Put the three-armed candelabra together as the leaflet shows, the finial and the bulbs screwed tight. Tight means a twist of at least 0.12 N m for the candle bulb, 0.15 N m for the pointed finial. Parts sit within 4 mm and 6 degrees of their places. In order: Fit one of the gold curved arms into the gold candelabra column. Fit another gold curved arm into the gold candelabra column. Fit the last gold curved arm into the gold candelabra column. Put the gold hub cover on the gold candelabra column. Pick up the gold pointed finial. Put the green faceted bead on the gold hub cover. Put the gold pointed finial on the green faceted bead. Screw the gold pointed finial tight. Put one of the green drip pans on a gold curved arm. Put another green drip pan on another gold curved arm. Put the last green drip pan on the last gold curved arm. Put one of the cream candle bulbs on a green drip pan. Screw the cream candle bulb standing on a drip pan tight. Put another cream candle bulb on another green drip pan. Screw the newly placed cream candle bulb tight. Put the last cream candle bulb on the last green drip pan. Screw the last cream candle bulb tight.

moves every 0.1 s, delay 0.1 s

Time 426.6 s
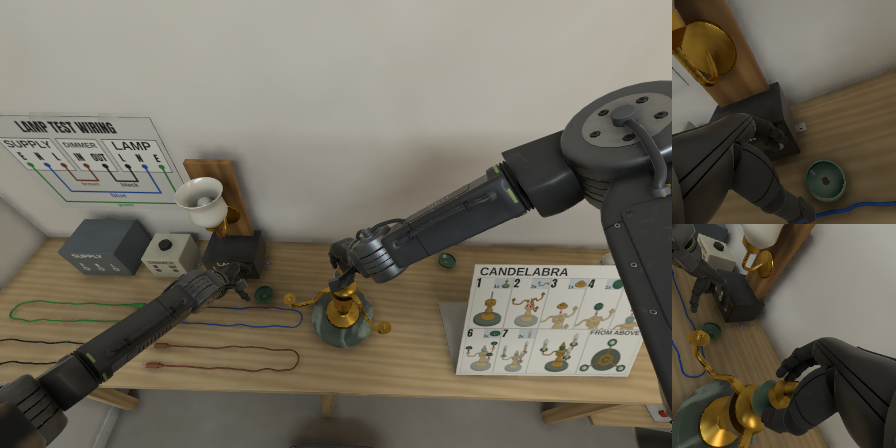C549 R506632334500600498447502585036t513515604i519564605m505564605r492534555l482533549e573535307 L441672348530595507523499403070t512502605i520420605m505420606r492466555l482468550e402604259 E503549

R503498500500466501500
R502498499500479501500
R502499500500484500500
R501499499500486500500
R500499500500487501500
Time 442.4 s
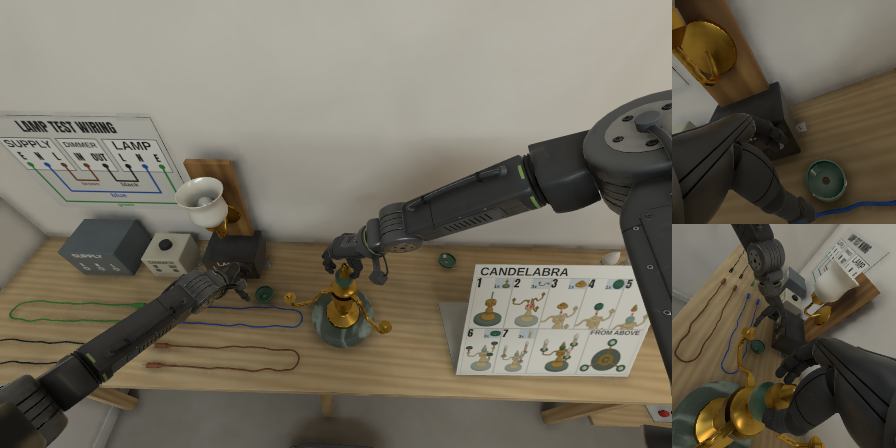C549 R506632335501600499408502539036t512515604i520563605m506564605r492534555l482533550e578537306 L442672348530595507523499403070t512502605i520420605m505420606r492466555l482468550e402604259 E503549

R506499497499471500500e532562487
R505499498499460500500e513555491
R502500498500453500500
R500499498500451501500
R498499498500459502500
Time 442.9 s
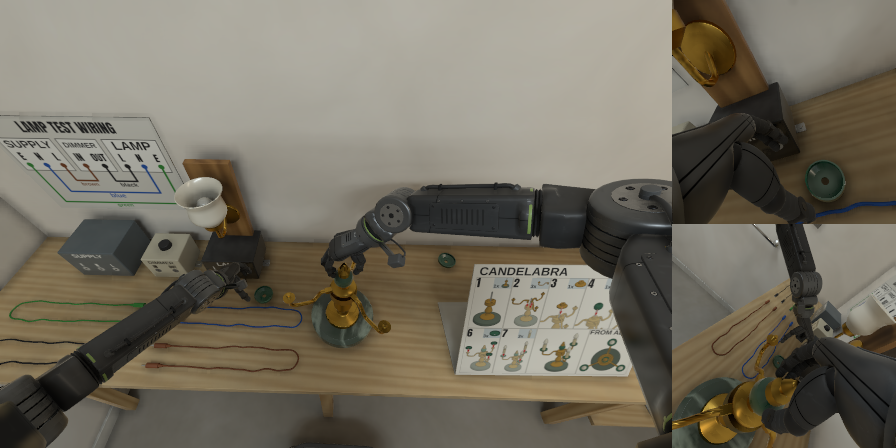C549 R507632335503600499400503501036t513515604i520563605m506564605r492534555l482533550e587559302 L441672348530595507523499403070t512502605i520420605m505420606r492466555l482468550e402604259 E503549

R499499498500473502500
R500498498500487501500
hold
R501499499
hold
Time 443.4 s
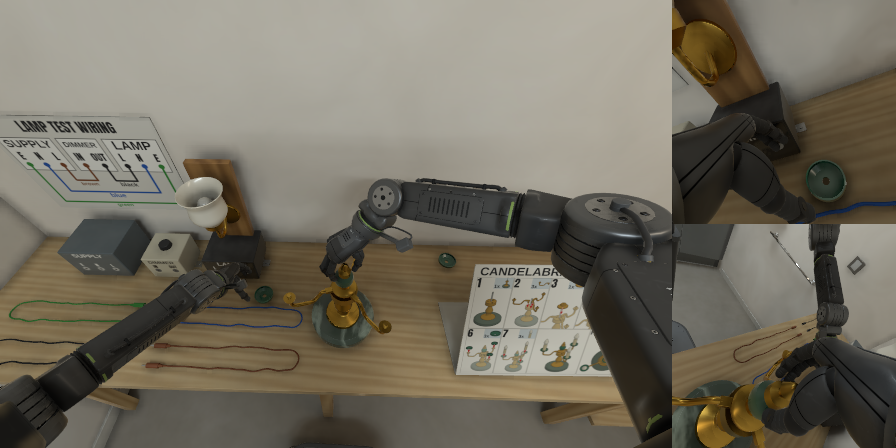C549 R507631334502600499406502465036t512515604i520563605m506564605r492534555l482533550e583565303 L441672348530595507523499403070t512502605i520420605m505420606r492466555l482468550e402604259 E503549

Rt500502501i500497500m500497500
Rt500504501i500495500m500495500
Rt500505500i500495500m500495500
Rt500505500i500495500m500495500
R501499499500501500500t500505500i500495500m500495500
Rt500500499i500495500m500495500
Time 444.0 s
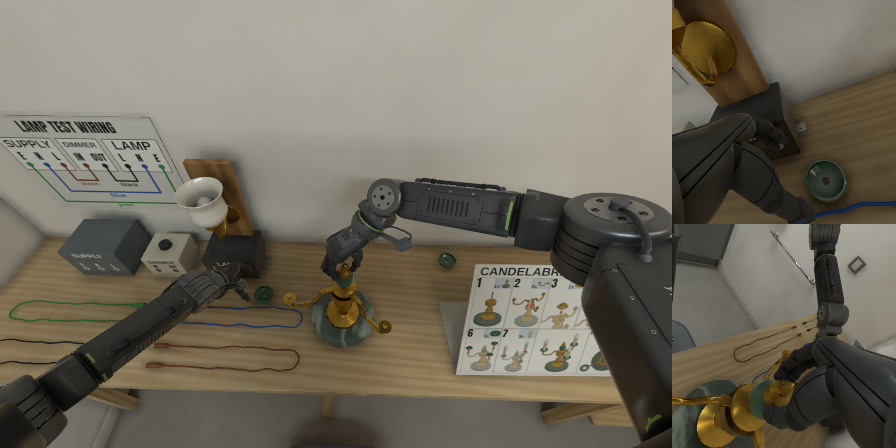C549 R507632334502600499406502465027t513519605i520558605m506559605r492534555l482533550e583565303 L441672348530595507523499403070t512502605i520420605m505420606r492466555l482468550e402604259 E503549

Rt500499500i500495500m500494500
R501500499500501500500t500503499i500499499m500499499
R501500499500503500500t501517496i499494498m499494497r500500499l500500499
R502500499500512500500t503529490i498489496m499489494r500500498l501500498
R501499498500524500500t504535485i497485494m499484492r500500497e514489496
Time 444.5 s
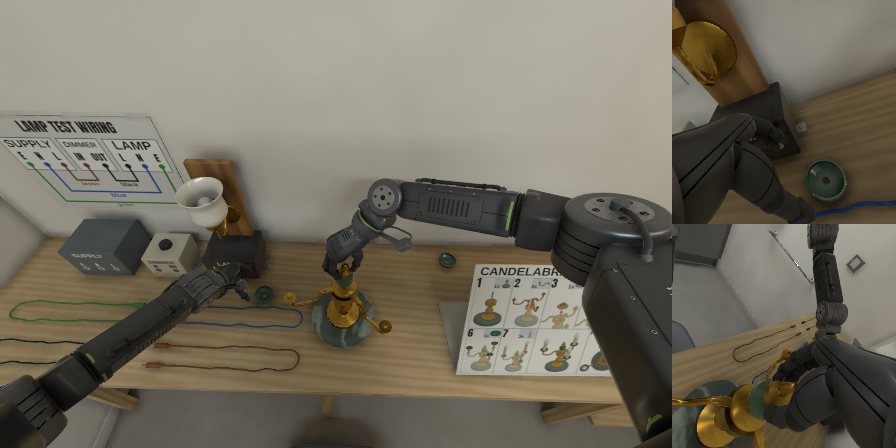C549 R507632335502600499406502467022t512520604i520554605m506555605r492534555l482533550e583565303 L442672348530595507523499403070t512502605i520420605m505420606r492466555l482468550e402604259 E503549

R501500498501538500500i497485494l501500498
R501500499501548500500t504532486m499484493r500500498l500500498
R501500499500552500500i498485494r500500498l500500498
R501500497499551501500r500500498l500500498e508485498
R501500497499550502500
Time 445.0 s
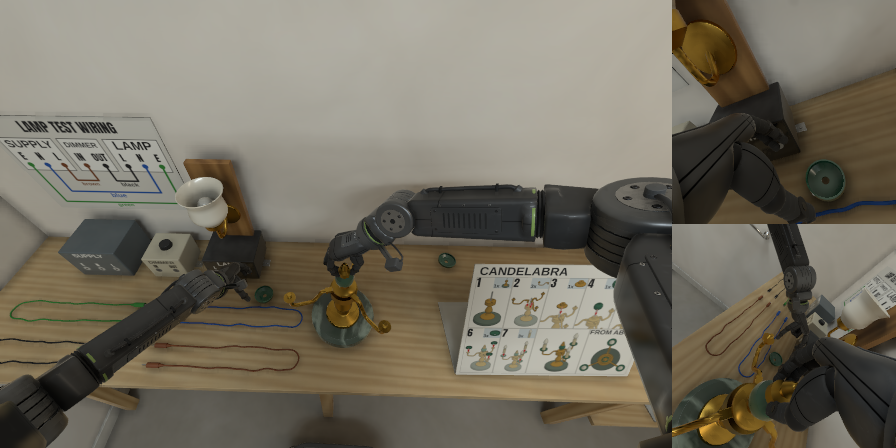C549 R507632335503600499401503516019t512523604i519553605m505555604r492533552l482533547e589556303 L442672349530595507523499403070t512502605i520420605m505420606r492466555l482468550e402604260 E503549

R501500498500555502500r500500498l500500498
R501500499501560501500
R501499499502560501500
R501499499502553501500t509530487i498486495m499482492r499501498l500501499
R501499499502537501500
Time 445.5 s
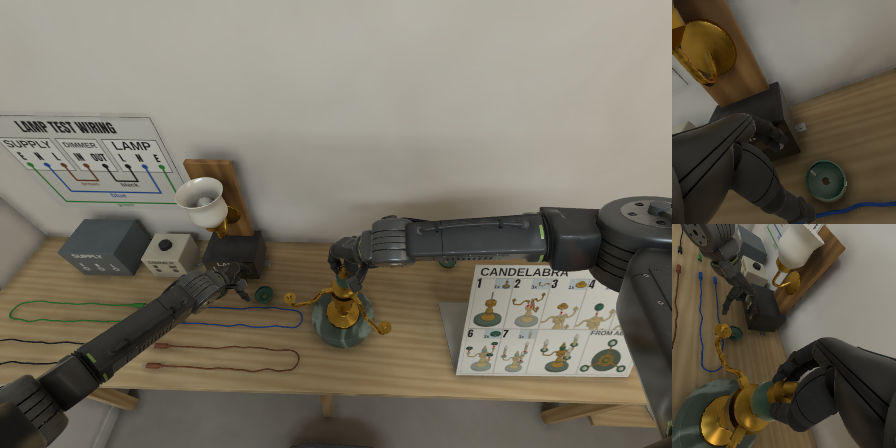C549 R507632334500600497439503579018t509524603i520552604m505556605r492533549l482533545e591564299 L442672348530595506523499403070t512502605i520420605m505420606r492466555l482468550e402604259 E503549

hold
hold
Rt509530487m501481492r500501499l500501499
hold
R502499498
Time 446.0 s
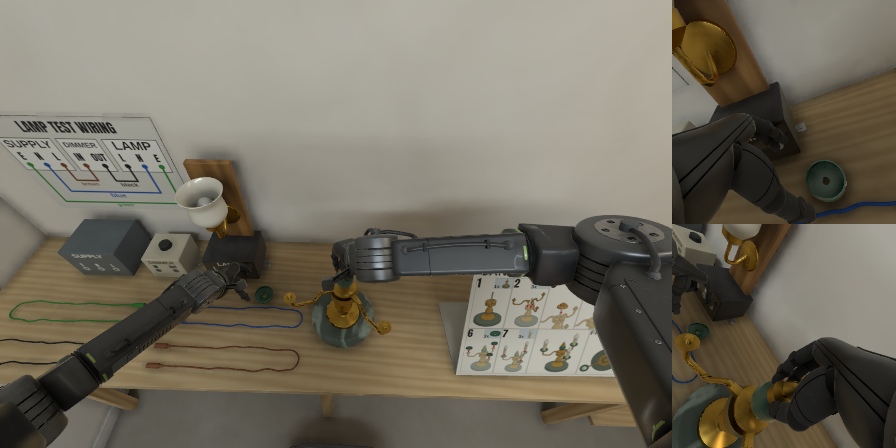C549 R506632334498600498467501594017t510524604i521552605m503556605r491534548l482534544e588570299 L442672348530595506523499403070t512502605i520420605m505420606r492466555l482468550e402604259 E503549

R502500498500507500500
R501500498500520500500e487503505
R501500497499529500500e479498510
R501500497499532500500e474490514
R501500498500527500500t508530487i496485494m499480491r500501500e477487513
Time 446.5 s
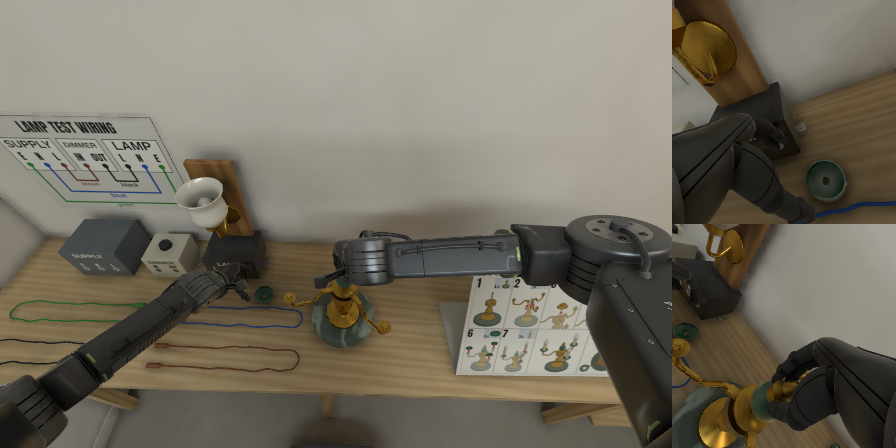C549 R506632334498600499482501598017t511524604i521552605m505557605r492535547l482535543e585570300 L442672348530595507523499403070t512502605i520420605m505420606r492466555l482468550e402604259 E503549

hold
hold
R502499497
Rt510530487m498480490
hold
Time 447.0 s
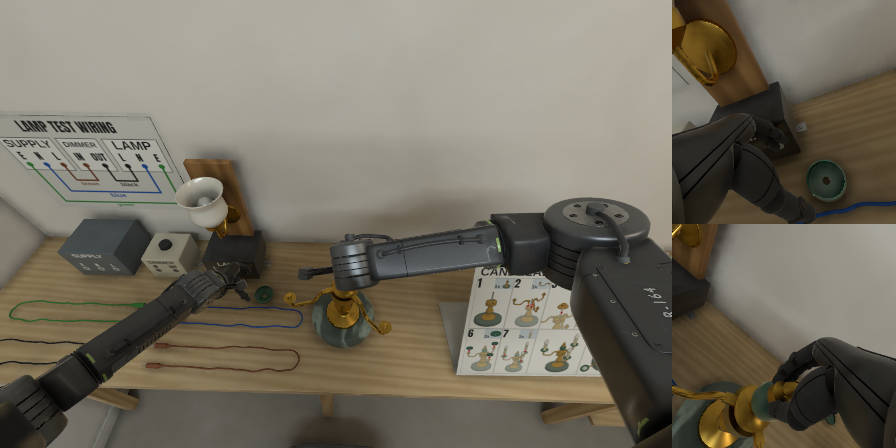C549 R506632334498600499505501600017t510524604i520552605m507557606r492536547l482535543e580567303 L442672348530595506523499403070t512502605i520420605m505420606r492466555l482468550e402604259 E503549

R502500497499502500500
R502500497499508500500e490488506
R501500497499514500500t511530486e480476511
R501500497500518500500e474469513
R502499497500518500500e475471511
hold
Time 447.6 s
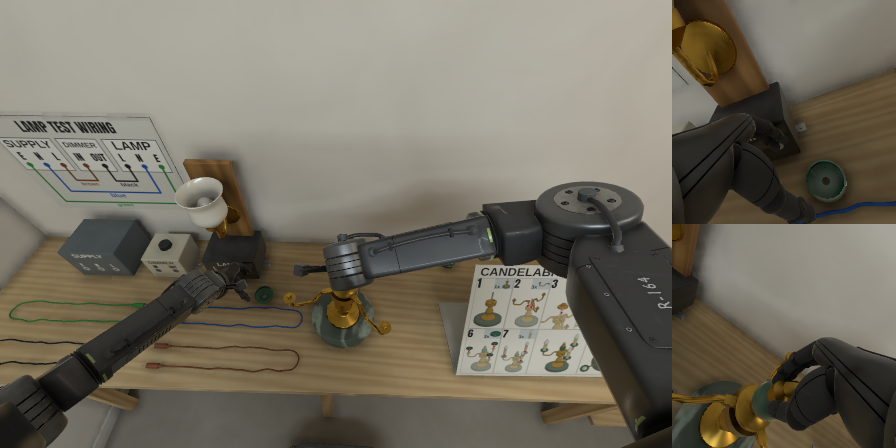C549 R506632334497600499513501599017t511524604i520552605m509557605r492536547l482535543e575561306 L442672348530595506523499403070t512502605i520420605m505420606r492466555l482468550e402604259 E503549

Rt512530486m495478489
hold
hold
hold
hold
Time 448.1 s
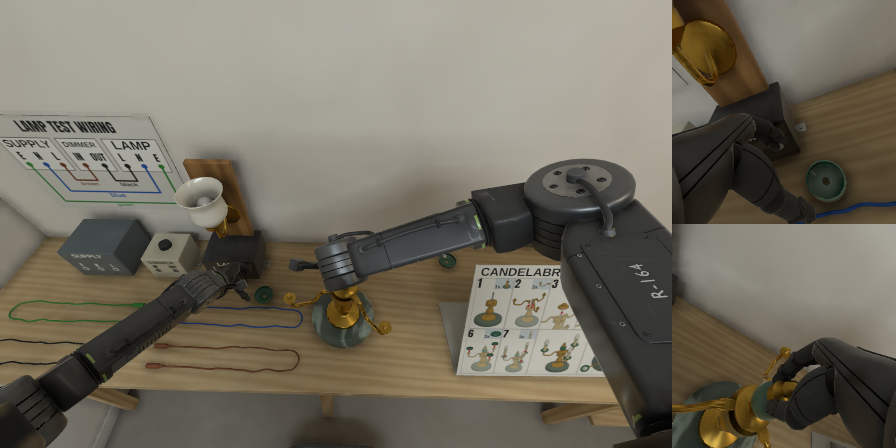C549 R506632334497600500526501597017t514524604i520552605m510556605r492536547l482535543e571557307 L442672348530595506523499403070t512502605i520420605m505420606r492466555l482468550e402604258 E503549

R501500496500514500500e478482505
R501500496500526500500e460468508
R501499497500533500500e452464506 Le501500501
R502499496499532499500t502523489m494477488e457471503
R503499494499523499500t494512494i499489495m495485494e470483501
